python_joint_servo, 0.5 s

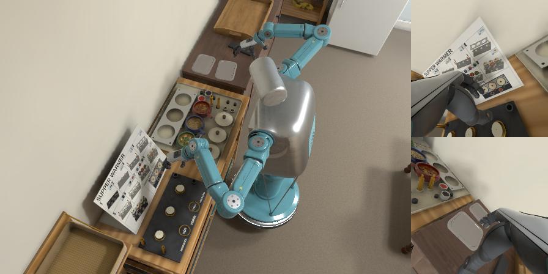R joints 73 128 -57 133 110 -45 -1, 360 -443 175, 0 0 -100, 99 17 0, 96, tips 15 -12 123, 21 106 124, 4 106 125. L joints 96 88 -67 135 65 -86 66, 462 380 162, 0 1 -100, -94 -34 0, 42, tips 15 -18 125, 24 -75 126, 6 -76 125. Torso joints 162. Base. Camera 97 1104 1579, 17 -54 -82, -94 -34 3
right.servo_j([1.278, 2.242, -0.992, 2.320, 1.911, -0.779, -0.019])
right.gripper.move(0.096)
right.move_thumb(0.015, -0.012, 0.123)
right.move_index(0.021, 0.106, 0.124)
right.move_middle(0.004, 0.106, 0.125)
left.servo_j([1.679, 1.535, -1.161, 2.359, 1.143, -1.495, 1.155])
left.gripper.move(0.042)
left.move_thumb(0.015, -0.018, 0.125)
left.move_index(0.024, -0.075, 0.126)
left.move_middle(0.006, -0.076, 0.125)
torso.move(0.162)
base.move(0.000, 0.000, 0.000)

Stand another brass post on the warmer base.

right.servo_j([1.277, 2.242, -0.996, 2.321, 1.910, -0.776, -0.019])
left.servo_j([1.742, 1.079, -1.236, 2.386, 1.093, -1.589, 1.256])
left.gripper.move(0.043)
left.move_thumb(0.015, -0.019, 0.125)
torso.move(0.163)
